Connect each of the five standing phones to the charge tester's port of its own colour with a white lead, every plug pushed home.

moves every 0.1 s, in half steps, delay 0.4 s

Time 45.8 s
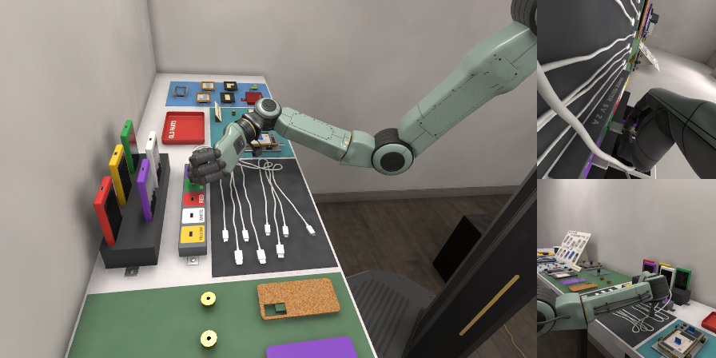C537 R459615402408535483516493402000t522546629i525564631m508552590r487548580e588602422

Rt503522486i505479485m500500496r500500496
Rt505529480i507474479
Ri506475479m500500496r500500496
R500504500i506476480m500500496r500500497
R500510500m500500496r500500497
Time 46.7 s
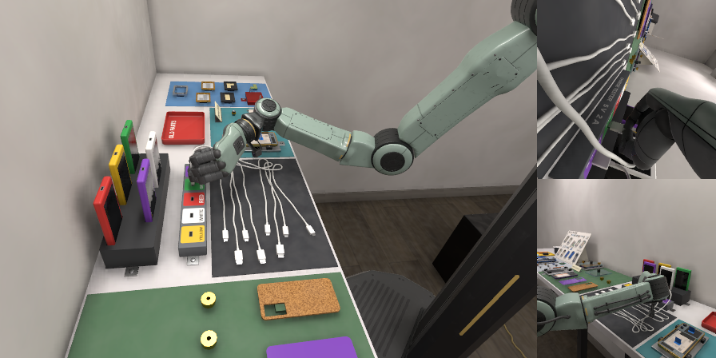C537 R459616402408534483516493402000t522549628i526560629m508553583r487548574e588602422

R499516502m500501497
R500516497r500501498
R500518500r500502499
R499518504r500502499
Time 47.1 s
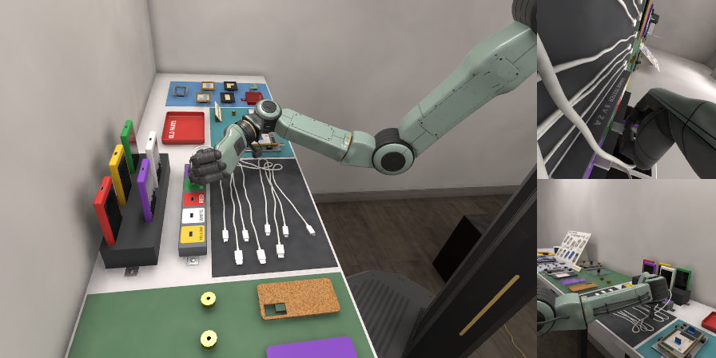C537 R459616403408534482516493402000t521549628i526561629m508553578r487549570e588602422

R499518502
R497512497
R500512500
R500512503
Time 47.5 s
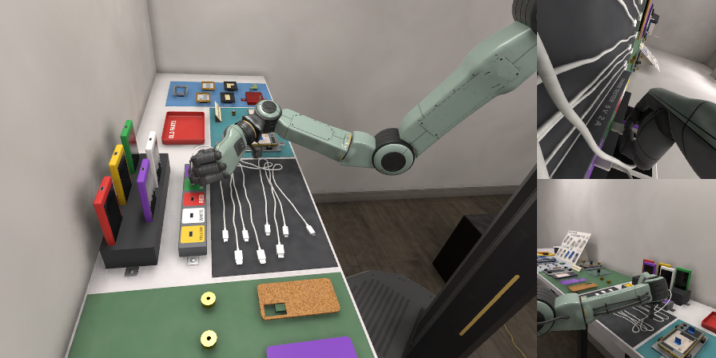C537 R459617403408534483516493402000t521549628i526561629m508554576r487552568e588602422

hold
R500512500
R500508500
R500502500
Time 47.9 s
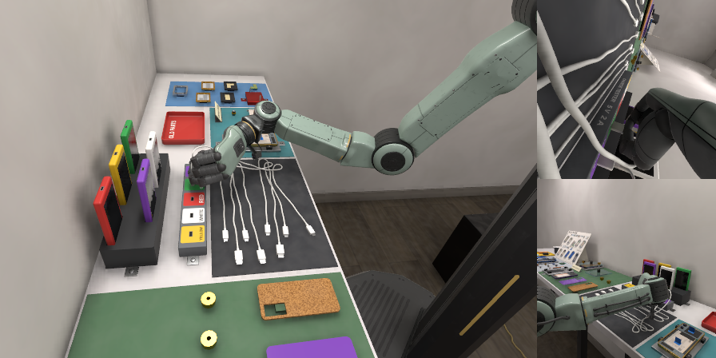C537 R459617403408534482516493402000t521549628i526561629m508554576r487552568e588602422

hold
hold
hold
Rt505524483i505478483m500500501
Rt503510493i502493493m500498504r500498505
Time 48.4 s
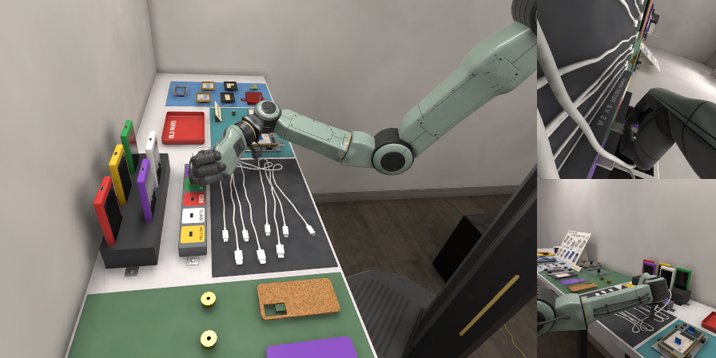C537 R459617403408535483516493402000t521549628i526561629m508554576r487552568e588602422

Rt502493500i499510500m500500507r500497508
Rt501485502i498517501m500499508r500499507
Rt502483503i498518502r500499507
Rt501488501m500500503r500499505
Rt500495500i499503501m500500505
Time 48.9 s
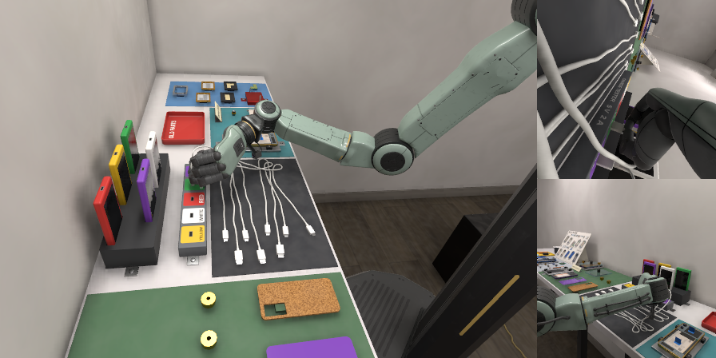C537 R459617403408534483516493402000t521549627i526562628m508552580r487550572e588602422

Ri499499500
Ri500498500
hold
R502498501
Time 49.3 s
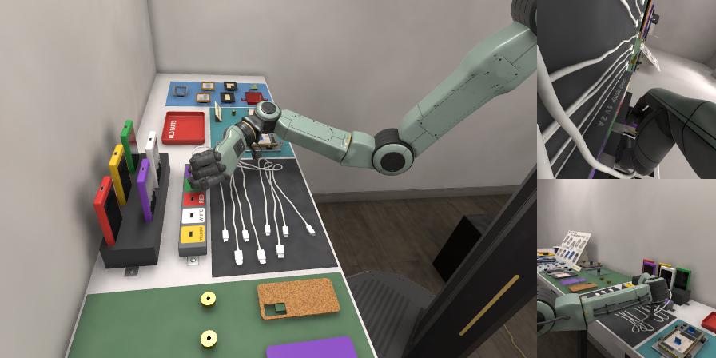C537 R459617402408534482516493402012t522535628i523580630m508552587r487548579e588603422

R504498501t501498501
R510498500
R519496502
R530488501t500501500
R543476501
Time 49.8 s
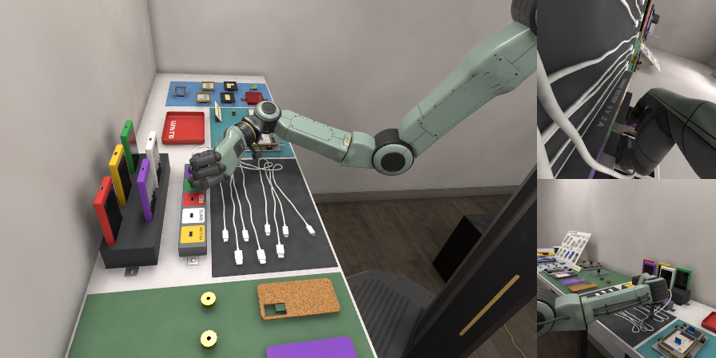C537 R460617402408534483516493402011t522534628i523578630m508552590r487548580e589603422

R552464499495506493500
R561456495485518480500
R557458490479526472500
R544468484477528468500
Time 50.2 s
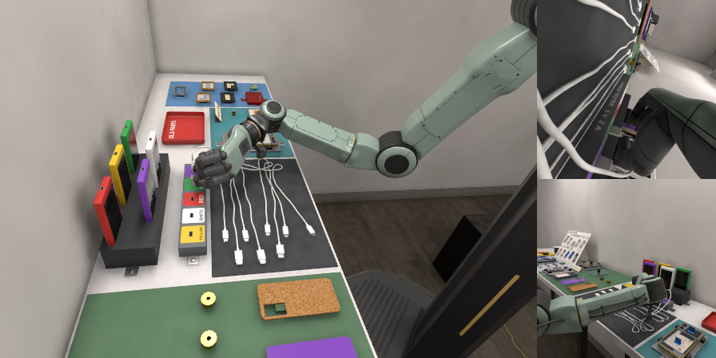C537 R465615403408534483516493402012t523534629i523578630m508552590r487548580e594605421

R534476484474530466500
R530484483474530466500
R531486479474530466500
R530488476474532466500
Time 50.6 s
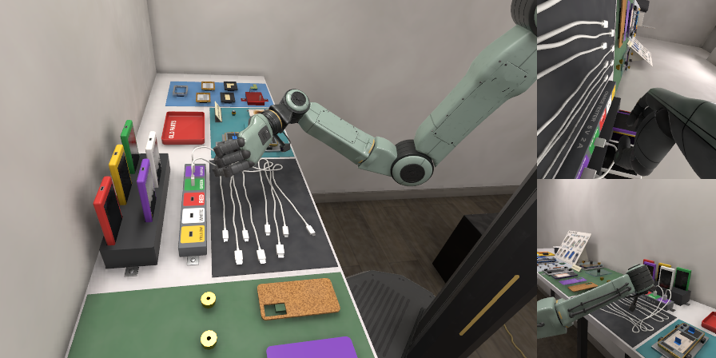C537 R478607402412547491499480402011t523534629i523578630m508552590r487548580e605609418

R529490474475532464500
R530494473475530464500
R530496470472532464500
R529498467474534463500
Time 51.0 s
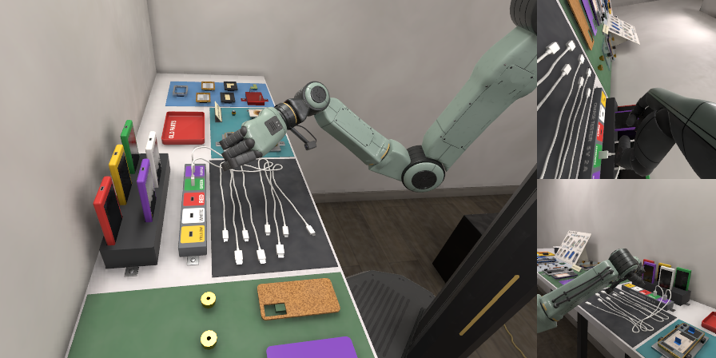C537 R486604397429570500465465413011t523534629i523578630m508552590r487548580e610610415

R532498464472534462500
R536502460471534460500
R537508455471536460500
R538514451469538456500
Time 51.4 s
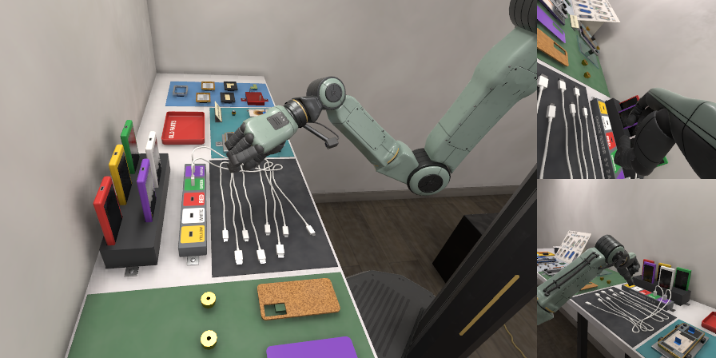C537 R493604392448586499439463430011t523534629i523578630m508552590r487548580e610610412

R542522446467540455500
R544532440467540455500
R545544439470536457500
R543562442477528468500
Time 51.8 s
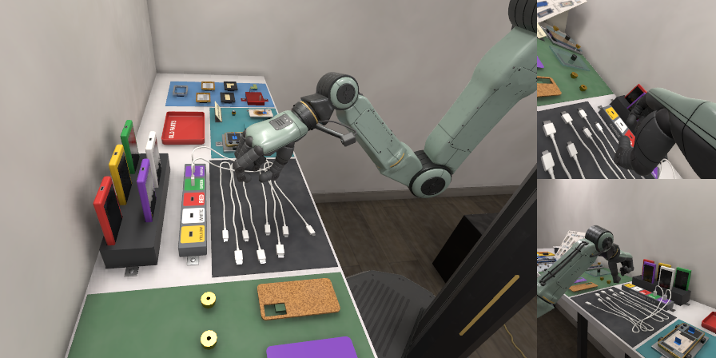C537 R502606382475596490414473458011t523534629i523578630m508552590r487548580e608610409

R535572451485518480500
R520562470
R507544488
R501522498498500499500
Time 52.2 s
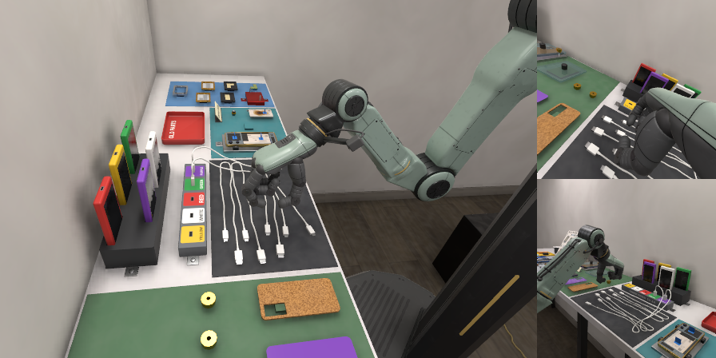C537 R512614368500596470401497489011t523534629i523578630m508552590r487548580e612611407

R500506500
hold
hold
R500510500
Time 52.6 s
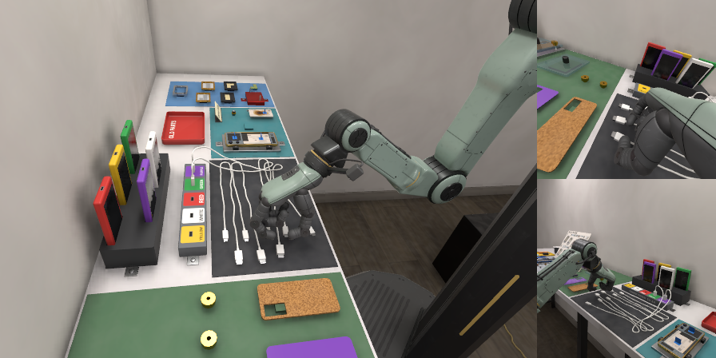C537 R516626362505594466400503494011t523534629i523578630m508552590r487548580e618612408

R500522500
R500524500502498501500
R500520500
R506512499500500500500
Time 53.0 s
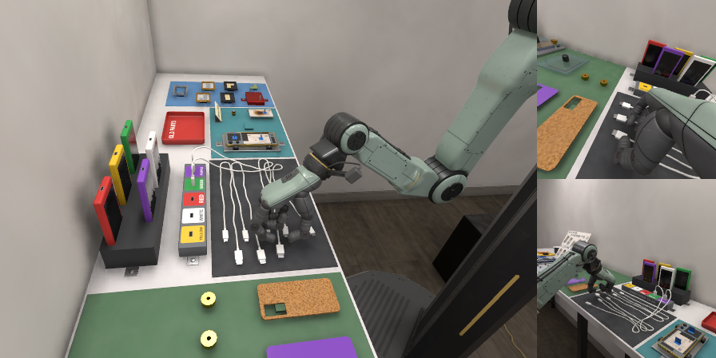C537 R516627362505594466400503494011t523534629i523578630m508552590r487548580e618612408

R512504502
R514500501
R514500501
R510504500
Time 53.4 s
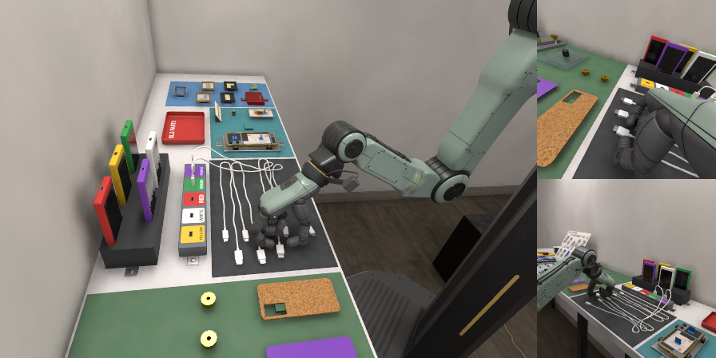C537 R517631362505594466400503493011t523534629i523578630m508552590r487548580e620612408

R503508500
R500508500
R500506500
hold
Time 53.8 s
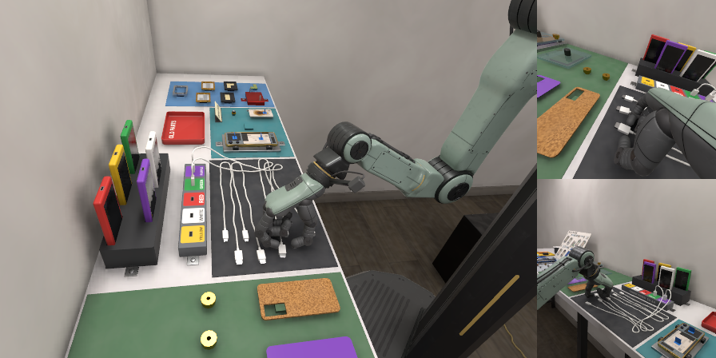C537 R519632362505594466400503494011t523534629i523578630m508552590r487548580e623612409

R500502500
Rt500501499i500499500
hold
hold
Rt499504500i500495500
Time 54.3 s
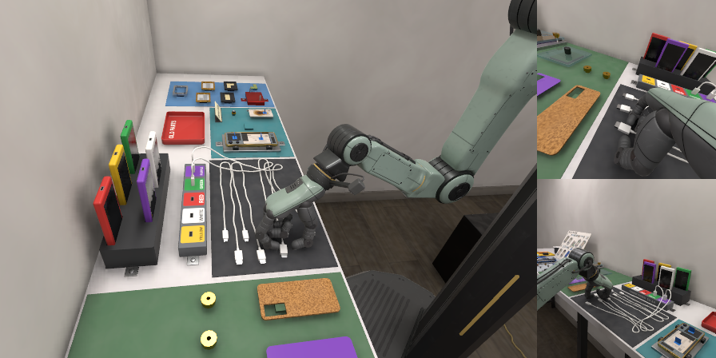C537 R519633362505594466400503493011t523535629i523578630m508552590r487548580e623612409

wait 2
Rt500502500i500495500
hold
Ri500495500
Rt500498500i500499500
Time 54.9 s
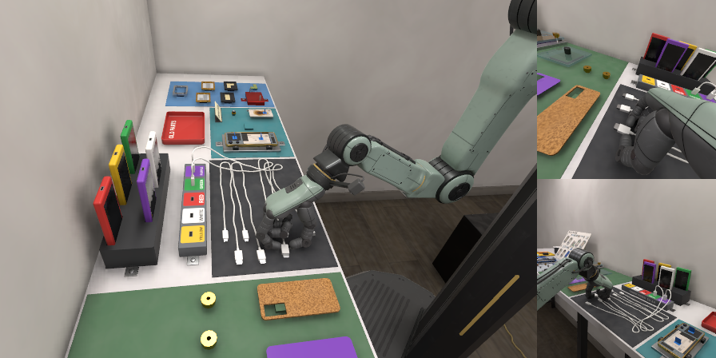C537 R519633362505594466400503493005t522539628i524574630m508552590r487548580e623612409

Rt501501498i501497498m500500498r500500498
Rt501505497i501495497m500499496r500500496
hold
Rt501507498i501494498m500500496r500500496
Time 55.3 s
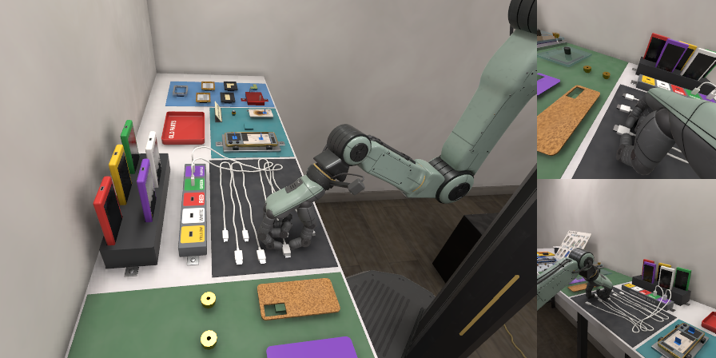C537 R519633362505594466400503493003t522539629i524571631m508552590r487548580e623612409

Rt500504500i500496499m500500496r500500497
Rt500503500m500500496r500500497
Rm500500496r500501497
R500500500t501504498i501495498m500500496r500501497
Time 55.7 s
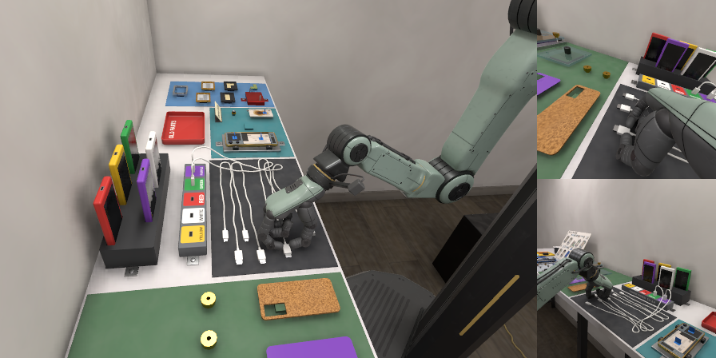C537 R519633362505594466400503493002t522540627i524570630m508551585r487548575e623612409

R500498500t501505498i501494498m500500496r500501497
R500492500m500501497r500501497
R500486500t500502499i500497498
R500482500m500502499r500502499
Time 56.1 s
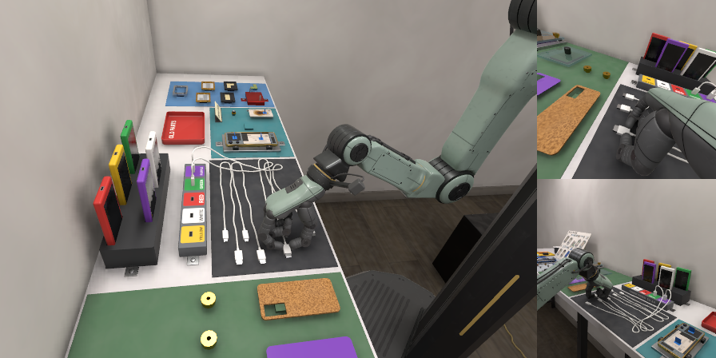C537 R519633362505594466400503493002t522540628i524570630m508552579r487549571e623612409

R500478500m500501500r500501500
R500482500m500501501r500500501
R500488500
hold
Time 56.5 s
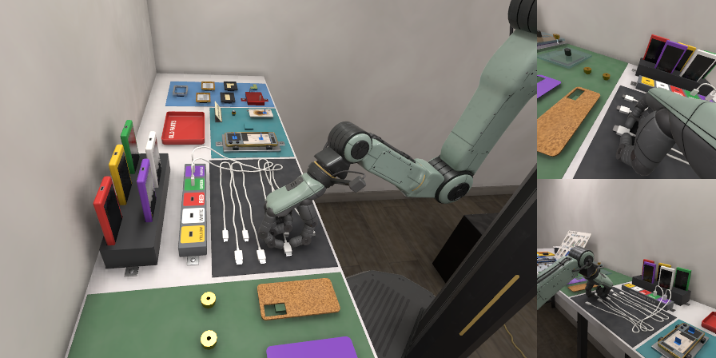C537 R519630362505594466400503493003t522540628i524570630m508553577r487550568e622612409

hold
hold
R496482502505494507500t501504499i501496498
R493464505510486513500i501495498m500500499r500501499
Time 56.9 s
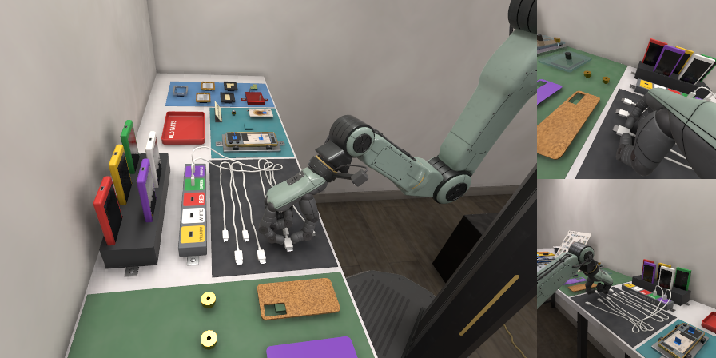C537 R519627362505594466400503493003t522539628i524570630m508554578r487550569e621612408

R484456510519476524500t500506498i501494497
R473456517526468534500t500506498
R465460523530462543500t500507498i501493497m500500499r500500499
R463466526531458544500t501508497i502492496
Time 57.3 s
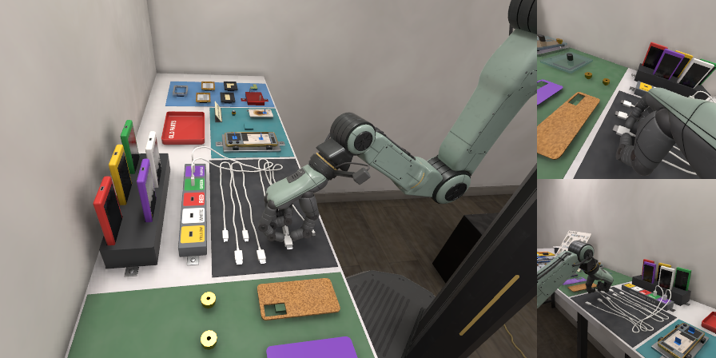C537 R519624363502595470401498488003t523540628i524570630m508554578r487551569e620612408

R462472528531458544500t501509496i502491495
R459476528530460543500t501511495i502489494
R459482528529462540500t502512494i502487493
R460486527529464540500
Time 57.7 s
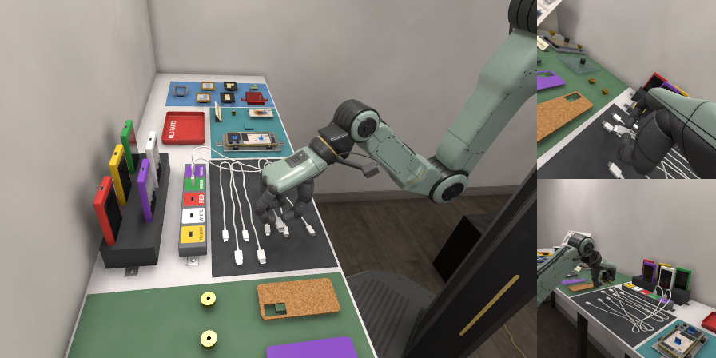C537 R509614369475596491415474454002t522540628i525570631m508554576r487551568e618612408

R460490527528464538500t502513494
R458492525526466537500
R457494527526466537500
R458496525526466534500
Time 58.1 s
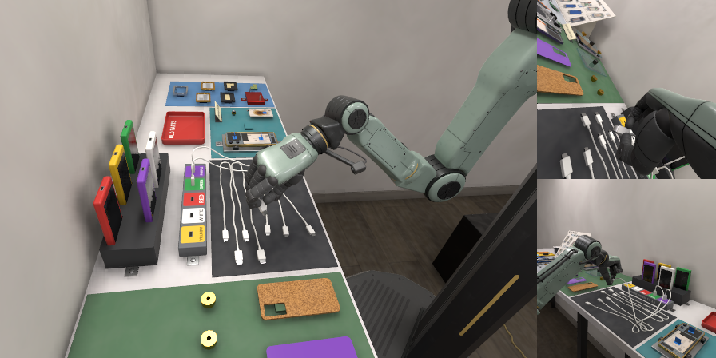C537 R500610375451587500439466429002t522540628i524570631m508554576r487551568e618612410

R457498524525468533500
R454502524525468533500
R453506526525468533500
R447508527525470533500
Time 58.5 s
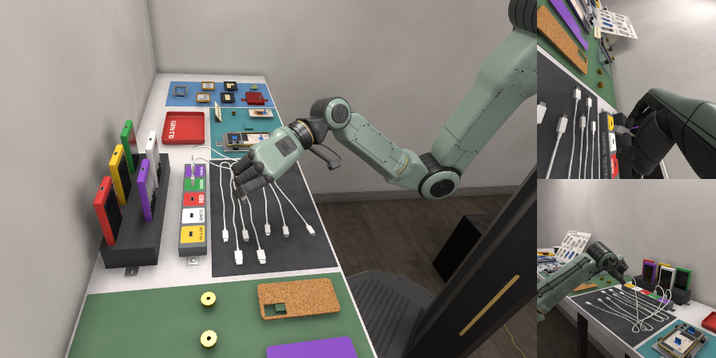C537 R490608381429570500470469410002t523540628i524570631m508554576r487551568e614611411

R436520528521472531500
R424532526520476526500t501510496i502489494m500500499
R434534518513486516500
R454530506t501512494i502487493
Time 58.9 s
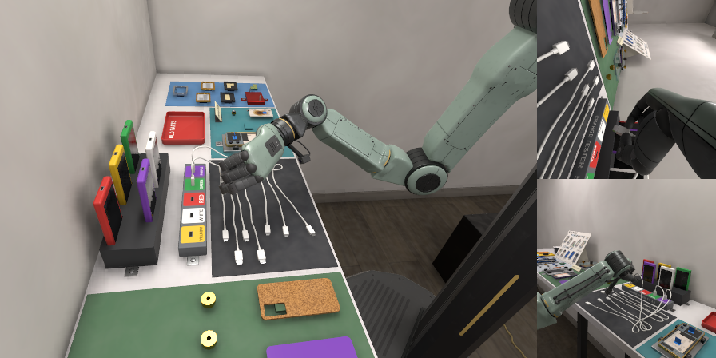C537 R479608386414551492499483401002t523540628i524570631m508554576r487551568e605609414

R477522499t502514494i503486493
R494514498
R500506500t501513494
R500504500t501510496i501490495r499501499
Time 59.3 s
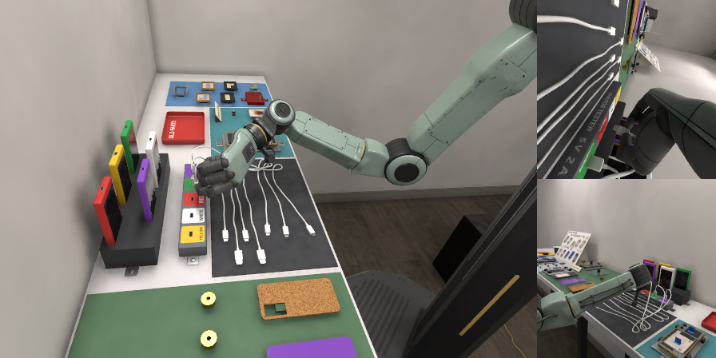C537 R464615390410541486512493401002t522540629i524570631m508554575r487551568e593605417

Rt500507497i500492496
R500502500
hold
hold
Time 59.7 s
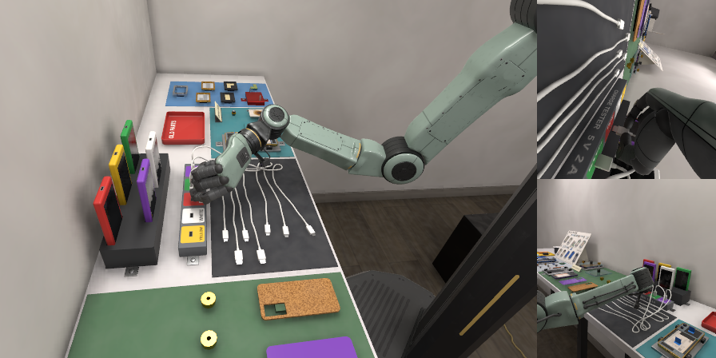C537 R463617389410541486512493401002t522540629i526569632m508554575r486552567e593605417

R500500500496494505500
R501502498494488508500
R500504500495492506500
R500504500
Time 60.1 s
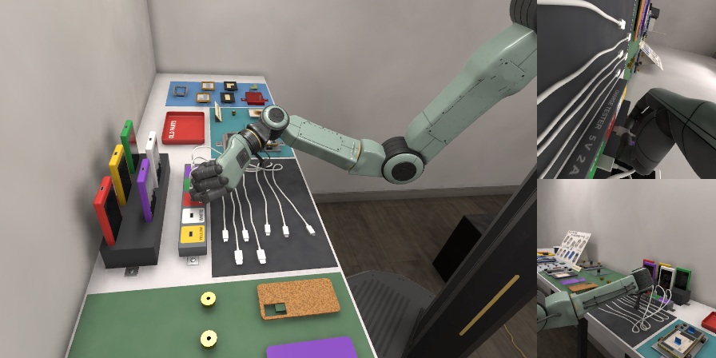C537 R463617389410541486512493401002t522540629i525570632m508554575r486552567e593605417

R500506500
hold
R500502500
R500502503
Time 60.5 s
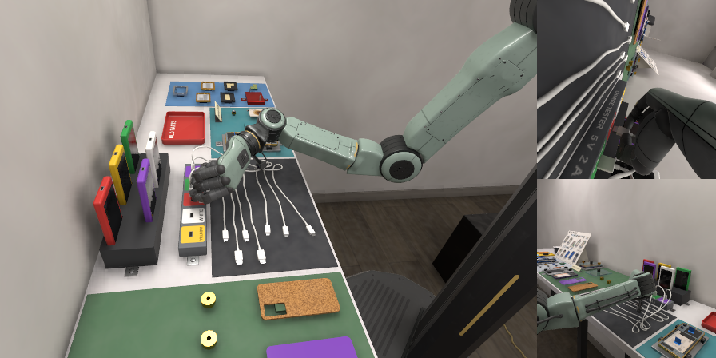C537 R463618389409537480517490402002t522540629i525570632m508554575r486552567e592605418

R500502500
R501502498
hold
R500502500
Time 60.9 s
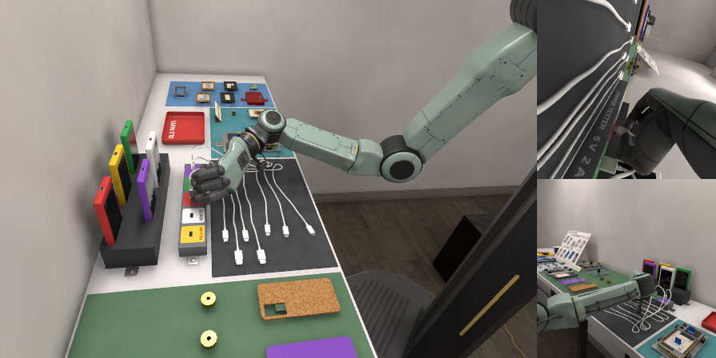C537 R463618389409537480517490402002t522540629i525570632m508554575r486552567e592605418

hold
R500504500
hold
Rt501509496i501491495
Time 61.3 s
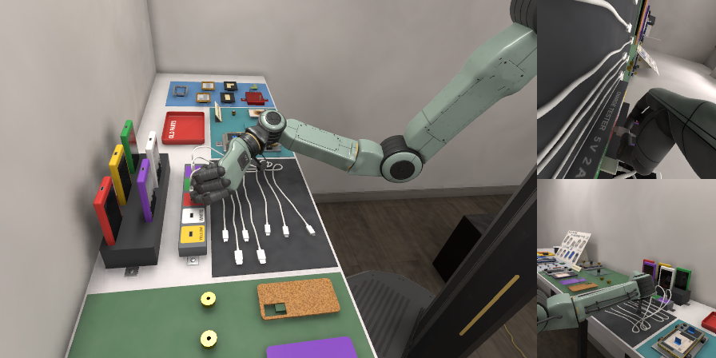C537 R463618389409537480517490402002t522540629i525570632m508554575r486552567e592605417

Rt502510496i502490495
Rt502511495i502488494
Rt502512494i502488493m500500501r500499501
Rt503518491i503482489
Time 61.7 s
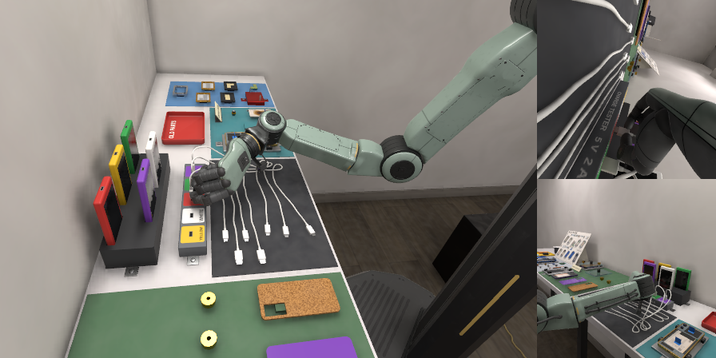C537 R463619389409537480517490402002t521540629i524570632m508554575r486552567e592605417

R500504500t503520490i504481488
R500506500t504522488i505478486
R497508500t505524486i504476484
R498506499t506527484i505474481
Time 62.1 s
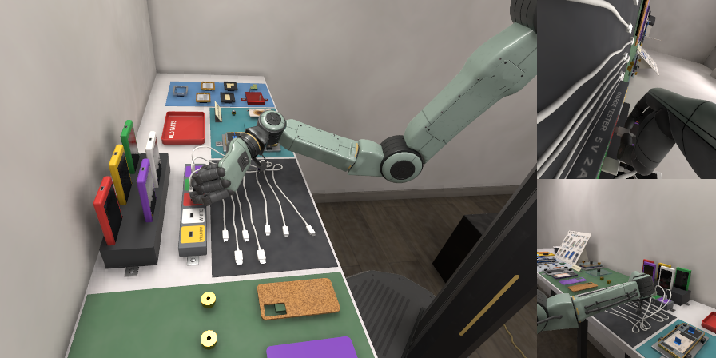C537 R463619389409537480517490402002t521540629i524570632m508554576r486551567e592605417

R498506499
hold
R499508502
hold
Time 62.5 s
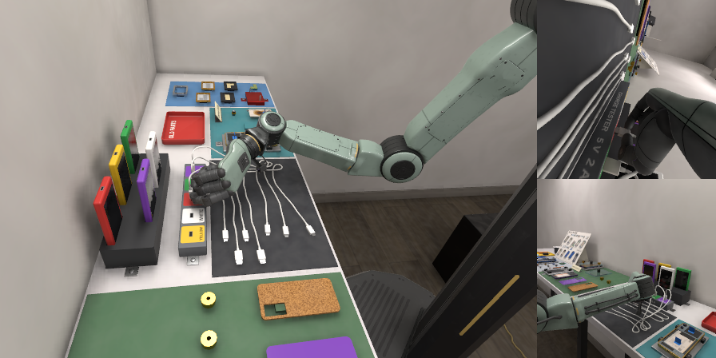C537 R464619389409537480517490402002t519541629i524570632m508554576r486551568e592605417

R498508499
hold
hold
R499508502
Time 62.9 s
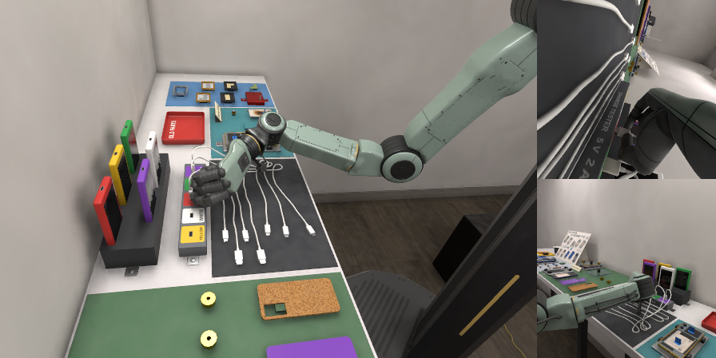C537 R464619389409537480517490402001t520541629i525570632m508554576r486551568e592605417

hold
hold
R497506500
R497502500
R499502502494500498500
